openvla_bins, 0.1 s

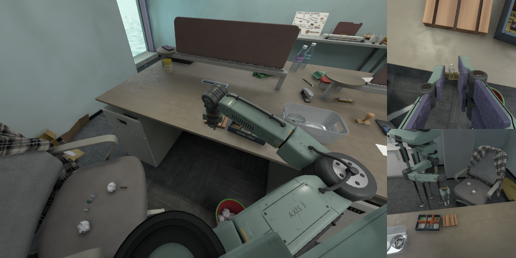R 96 -23 702, 9 36 93, 97 18 -17, 17. Base. Camera 1336, 0 -70 -72

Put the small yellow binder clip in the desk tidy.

146 122 134 128 135 135 0 128 128 128
